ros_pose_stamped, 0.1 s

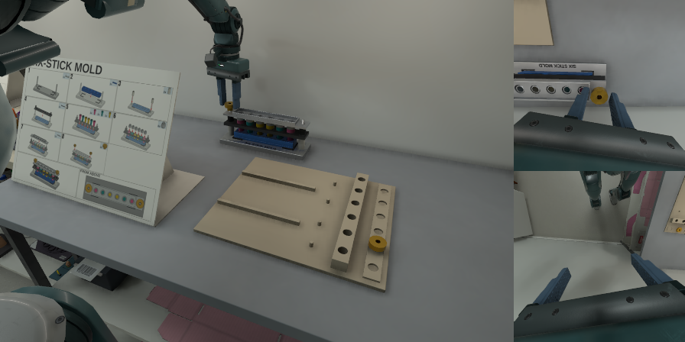R 317 -153 492, 0 0 -100, 0 100 0, 110. L 101 789 115, 0 0 -100, -86 51 0, 38. Base. Camera 246 -42 425, -7 84 -54, 100 8 0
right_pose: {position: {x: 0.3168, y: -0.1534, z: 0.4923}, orientation: {x: 0.000, y: -1.000, z: -0.001, w: 0.000}}
right_gripper: {position: 0.1100}
left_pose: {position: {x: 0.1006, y: 0.7886, z: 0.1150}, orientation: {x: -0.493, y: 0.870, z: 0.001, w: 0.000}}
left_gripper: {position: 0.0375}
base: {forward: 0.0000, left: 0.0000, turn_left: 0.000}

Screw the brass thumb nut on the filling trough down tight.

left_pose: {position: {x: 0.1008, y: 0.7883, z: 0.1150}, orientation: {x: -0.488, y: 0.873, z: 0.001, w: 0.000}}
base: {forward: 0.0001, left: 0.0001, turn_left: 0.000}
